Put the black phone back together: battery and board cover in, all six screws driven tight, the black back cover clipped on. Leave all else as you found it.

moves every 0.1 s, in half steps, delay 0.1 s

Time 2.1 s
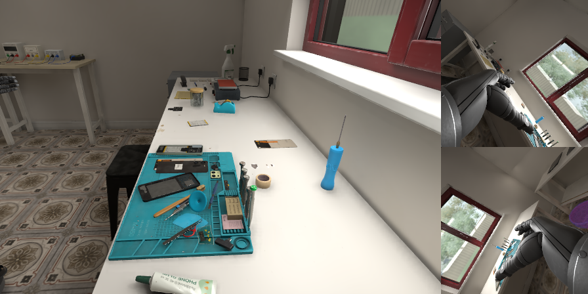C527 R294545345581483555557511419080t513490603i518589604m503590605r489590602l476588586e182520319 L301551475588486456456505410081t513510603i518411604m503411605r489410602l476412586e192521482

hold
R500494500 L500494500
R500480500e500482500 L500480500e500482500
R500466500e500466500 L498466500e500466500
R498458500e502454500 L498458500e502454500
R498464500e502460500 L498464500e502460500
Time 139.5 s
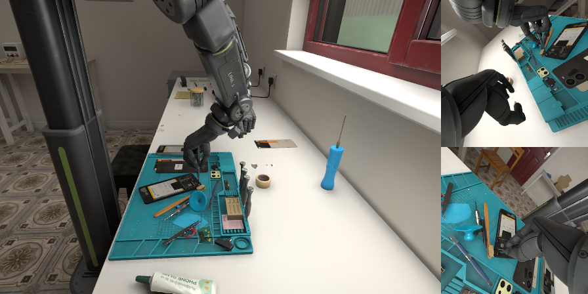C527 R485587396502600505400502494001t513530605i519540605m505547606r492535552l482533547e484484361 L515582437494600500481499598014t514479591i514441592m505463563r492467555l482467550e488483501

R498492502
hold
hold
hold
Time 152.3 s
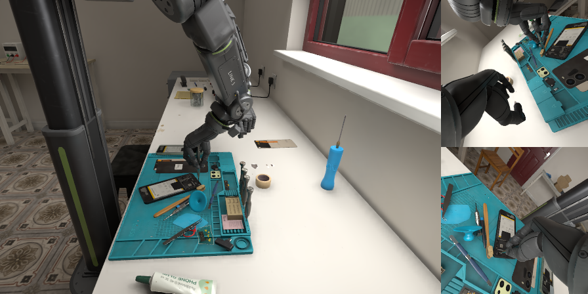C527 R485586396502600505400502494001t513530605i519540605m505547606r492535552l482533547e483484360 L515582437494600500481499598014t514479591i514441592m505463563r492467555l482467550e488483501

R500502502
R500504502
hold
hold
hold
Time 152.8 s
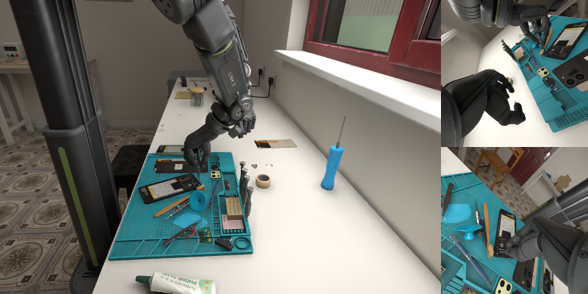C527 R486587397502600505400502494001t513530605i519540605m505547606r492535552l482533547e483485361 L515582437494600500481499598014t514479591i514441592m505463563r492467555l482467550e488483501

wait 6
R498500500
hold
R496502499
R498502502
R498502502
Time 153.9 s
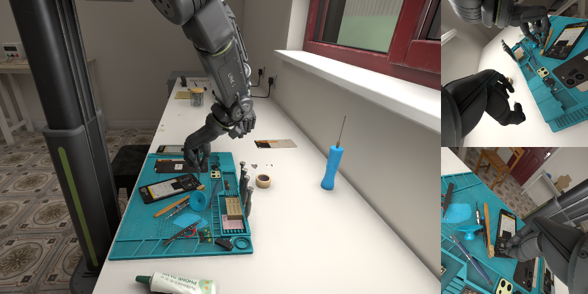C527 R486587396502600505400502494001t513530605i519540605m505547606r492535552l482533547e483485361 L515582437494600500481499598014t514479591i514441592m505463563r492467555l482467550e488483501

hold
hold
hold
hold
hold
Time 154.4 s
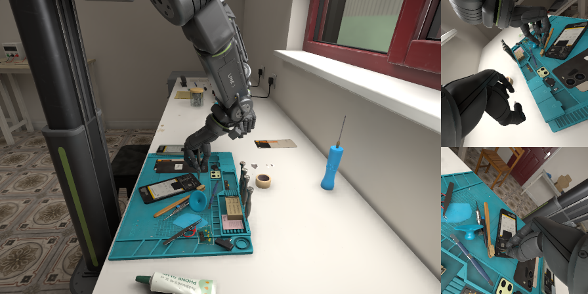C527 R486587396502600505400502494001t513530605i519540605m505547606r492535552l482533547e483485361 L515582437494600500481499598014t514479591i514441592m505463563r492467555l482467550e488483501

hold
hold
hold
hold
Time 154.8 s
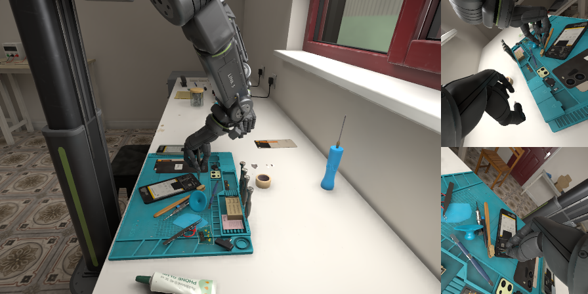C527 R486587396502600505400502494001t513530605i519540605m505547606r492535552l482533547e483485361 L515582437494600500481499598014t514479591i514441592m505463563r492467555l482467550e488483501

hold
R498496502
R498494502
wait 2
R497498504
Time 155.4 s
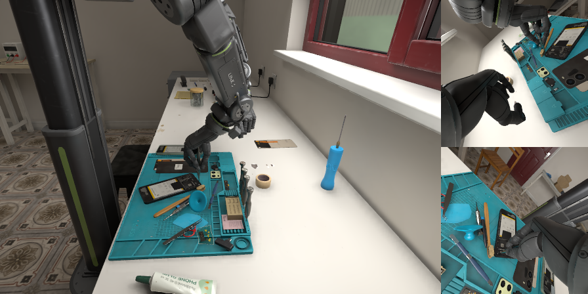C527 R486587396502600505400502494001t513530605i519540605m505547606r492535552l482533547e483485361 L515582437494600500481499598014t514479591i514441592m505463563r492467555l482467550e488483501

R497498506
hold
hold
R498496502
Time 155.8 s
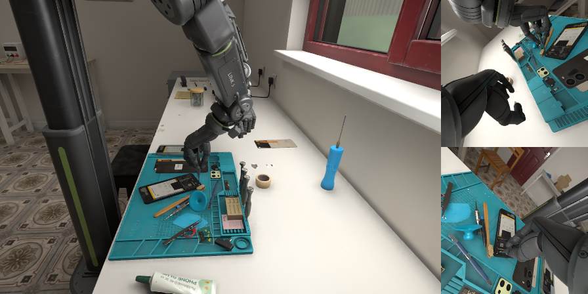C527 R485587397502600505400502494001t513530605i519540605m505547606r492535552l482533547e483485361 L515582437494600500481499598014t514479591i514441592m505463563r492467555l482467550e488483501

R498492502e506492503
R498490500
R498490500
hold
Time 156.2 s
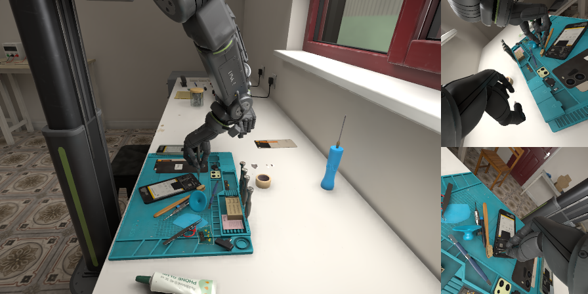C527 R485586397502600505400502494001t513530605i519540605m505547606r492535552l482533547e484484361 L515582437494600500481499598014t514479591i514441592m505463563r492467555l482467550e488483501

R498494502
hold
hold
hold
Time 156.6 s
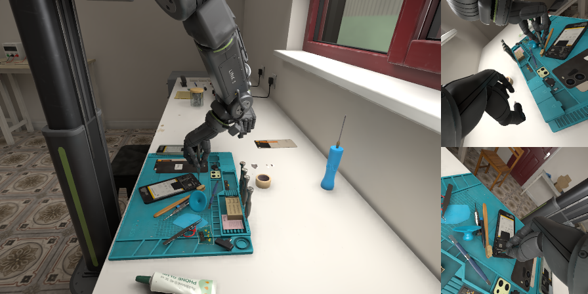C527 R485585397502600505400502494001t513530605i519540605m505547606r492535552l482533547e484483360 L515582437494600500481499598014t514479591i514441592m505463563r492467555l482467550e488483501

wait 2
R498500500
R498502500
R498504500
R498504500
R498504500
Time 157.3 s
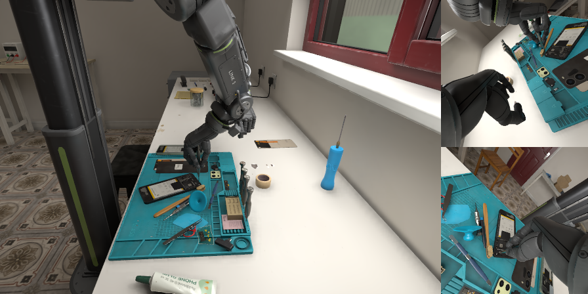C527 R485586397502600505400502494001t513530605i519540605m505547606r492535552l482533547e484484361 L515582437494600500481499598014t514479591i514441592m505463563r492467555l482467550e488483501

hold
R500502502
hold
hold
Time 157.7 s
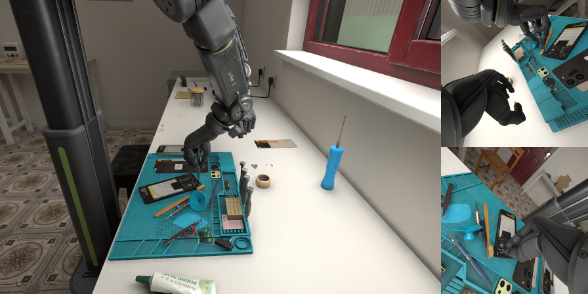C527 R486587397502600505400502494001t513530605i519540605m505547606r492535552l482533547e484484361 L515582437494600500481499598014t514479591i514441592m505463563r492467555l482467550e488483501

R498498502
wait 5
R498500500
hold
R498502502
R498502502
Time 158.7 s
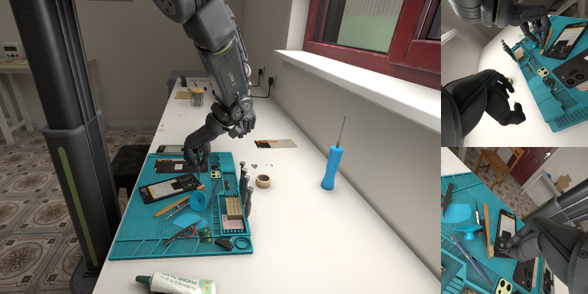C527 R486587396502600505400502494001t513530605i519540605m505547606r492535552l482533547e484484361 L515582437494600500481499598014t514479591i514441592m505463563r492467555l482467550e488483501

hold
R498502502
hold
hold
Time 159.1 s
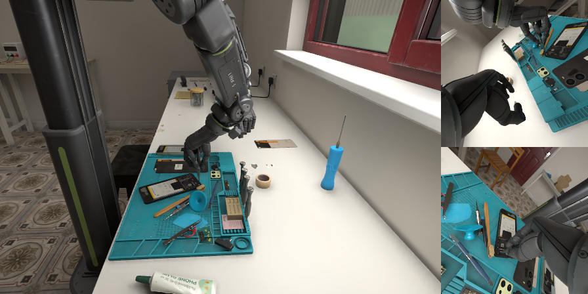C527 R486587396502600505400502494001t513530605i519540605m505547606r492535552l482533547e484485361 L515582437494600500481499598014t514479591i514441592m505463563r492467555l482467550e488483501

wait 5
R498500502
R498502502500504498500
R496502501500520500500
R496500501500538500500
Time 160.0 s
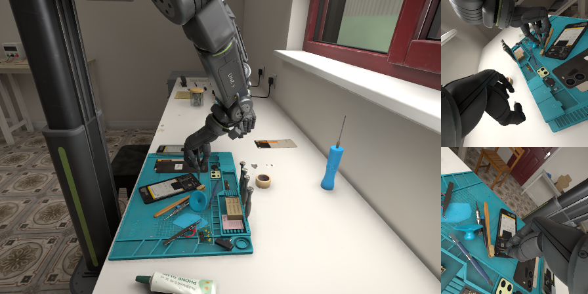C527 R486588397502600505400502495001t513530605i519540605m505547606r492535552l482533547e483485361 L515582437494600500481499598014t514479591i514441592m505463563r492467555l482467550e488483501

R496500501500552500500
R494500501500560500500
R496500501500562500500e477498466
R494500501500562500500
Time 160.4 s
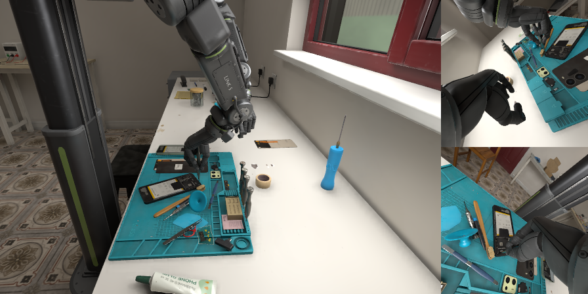C527 R485588397503600504403502523001t513530605i519540605m505547605r492535552l482533547e479485356 L515582437494600500481499598014t514479591i514441592m505463563r492467555l482467550e488483501

R495500503500562500500
R495500503500562500500
R495500503500562498500
R495500503500562498500e472496469
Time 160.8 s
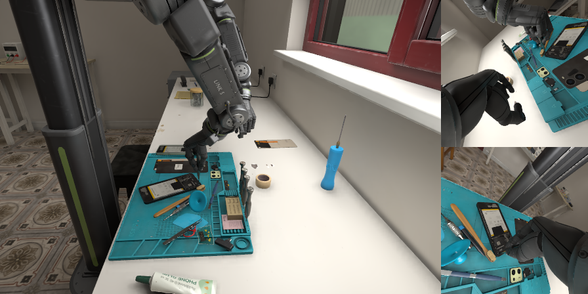C527 R485588397504600503416502555001t513530605i519540605m505547605r492535552l482533547e475485350 L515582437494600500481499598014t514479591i514441592m505463563r492467555l482467550e488483501

R497500504500562498500
R497500504500562500500
R497500504500562500500
R497500504500562500500
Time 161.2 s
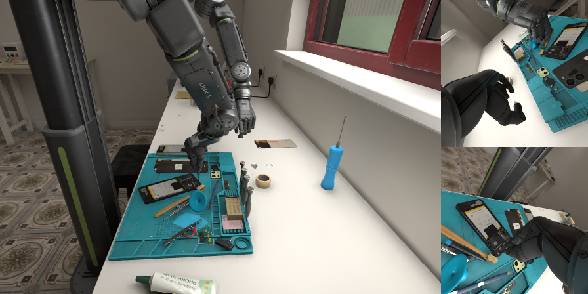C527 R485588397505600501440503580001t513530605i519540605m505547605r492535552l482533547e470484345 L515582437494600500481499598014t514479591i514441592m505463563r492467555l482467550e488483501

R497500504500562500500
R497498506502564500500e477494478
R497498504500564500500
R497498506500562498500
